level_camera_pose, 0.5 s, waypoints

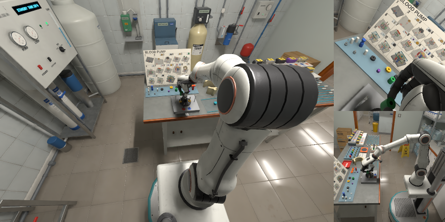R 113 561 631, 0 100 2, -30 -2 95, 6, tips 24 47 154, 27 84 156, 9 64 89, -15 61 79, -31 59 72. Base. Camera 671, 0 77 64, 100 0 0
R528640408500600502470498595006t500500500i500500500m500500500r500500500l500500500 B500500500

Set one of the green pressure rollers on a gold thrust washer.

R527641403501600500473500596000t502514494i502486493m500499501r500501500l501499501
